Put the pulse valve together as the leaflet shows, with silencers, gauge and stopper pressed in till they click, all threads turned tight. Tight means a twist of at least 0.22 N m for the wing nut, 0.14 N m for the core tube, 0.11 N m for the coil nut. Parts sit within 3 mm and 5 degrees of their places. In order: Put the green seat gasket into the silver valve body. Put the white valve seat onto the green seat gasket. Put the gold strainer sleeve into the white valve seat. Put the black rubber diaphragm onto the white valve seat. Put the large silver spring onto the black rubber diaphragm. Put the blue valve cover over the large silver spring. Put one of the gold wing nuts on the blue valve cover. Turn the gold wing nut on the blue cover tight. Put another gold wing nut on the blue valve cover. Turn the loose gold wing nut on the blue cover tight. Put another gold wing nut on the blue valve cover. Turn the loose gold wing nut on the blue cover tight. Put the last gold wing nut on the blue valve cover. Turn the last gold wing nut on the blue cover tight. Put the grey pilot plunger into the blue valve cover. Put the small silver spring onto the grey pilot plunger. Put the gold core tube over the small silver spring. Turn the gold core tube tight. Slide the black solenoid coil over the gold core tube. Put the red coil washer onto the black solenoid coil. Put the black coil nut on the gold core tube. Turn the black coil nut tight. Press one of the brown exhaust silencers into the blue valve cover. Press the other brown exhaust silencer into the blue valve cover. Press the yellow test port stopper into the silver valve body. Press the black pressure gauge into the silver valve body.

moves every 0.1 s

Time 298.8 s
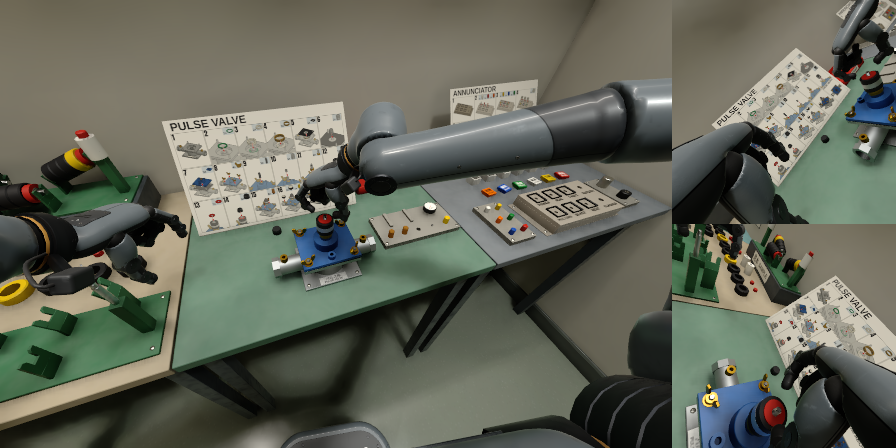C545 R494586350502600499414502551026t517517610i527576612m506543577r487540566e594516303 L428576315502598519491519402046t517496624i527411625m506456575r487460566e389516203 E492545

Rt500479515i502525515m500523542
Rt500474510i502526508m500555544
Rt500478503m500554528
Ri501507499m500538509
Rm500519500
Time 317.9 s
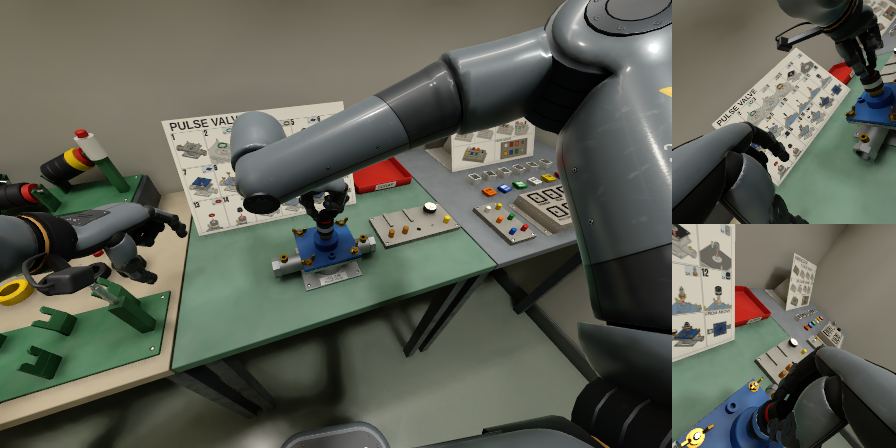C545 R494584350502600502582497557021t517528623i525565625m506565625r486542556e556509314 L428576315502598519491519402046t517496624i527411625m506456575r487460566e389516203 E492545

R501499499500472500500t500498500i500502500m500502500
R501499499499455499500t499498500i500502500m500502500
R501499499499446499500t499496500i500505500m500505500r500500501e546499489
R501500499499445499500t500493500i501508500m500507500r500499505
R500501499499445499500t500495500
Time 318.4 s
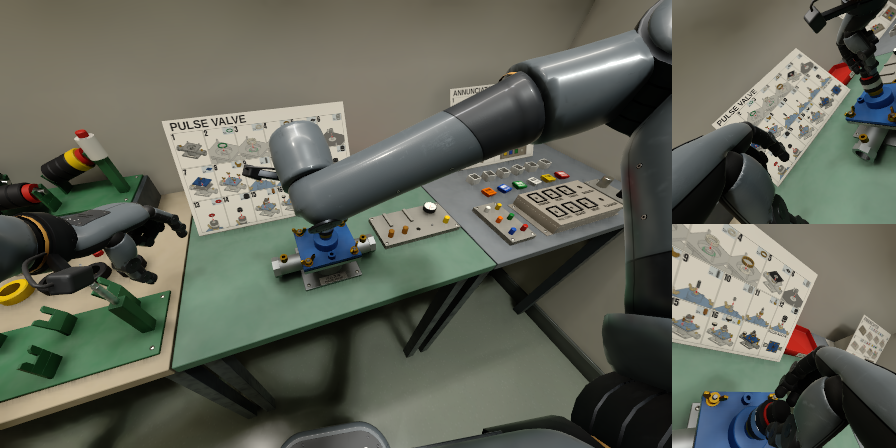C545 R494584350502600502519498598031t516523623i526570625m506571625r487542558e575509310 L428576315502598519491519402046t517496624i527411625m506456575r487460566e388516203 E492545

R500501499499445499500i500504500r500499505e548511483
R501500500499445499500r500499505
R501500500500446500500r500499505e533507482
R501500500500453500500e519500486
R501500500499460500500r500500502
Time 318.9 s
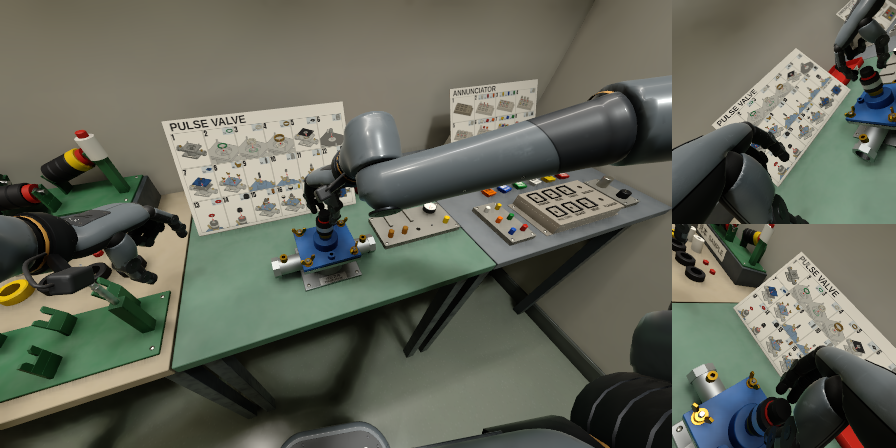C545 R494584349502600503430500571038t517520623i526574625m506574625r487540566e593512302 L428576315502598519491519402046t517496624i527411625m506456575r487460566e388516203 E492545

R500499501499463500500
R499499501499464500500
R500500501500464499500e501522511
R500501500500462499500e501538518
R501501499499456499500e494543523
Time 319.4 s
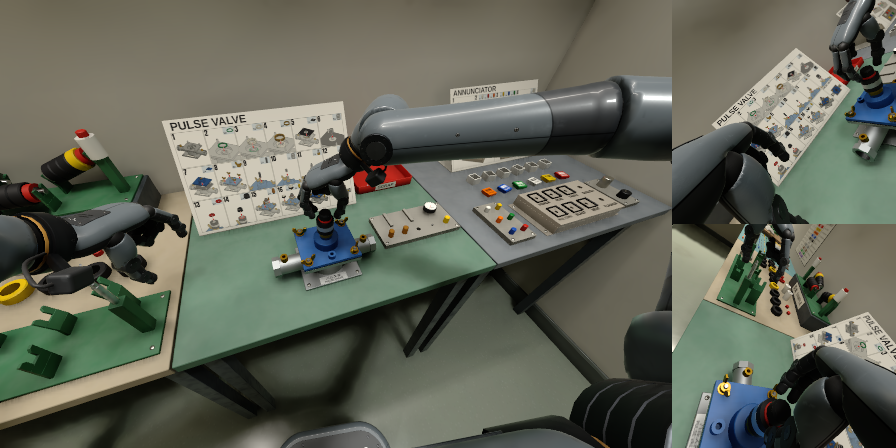C545 R494584349502600503401501510038t517520623i526574625m506574625r487540566e595521306 L428576315502598519491519402046t517496624i527411625m506456575r487460566e389516203 E492545

R501500499498449499500
R500501499498445498500
R499501499499449498500
R499500499499467499500
hold
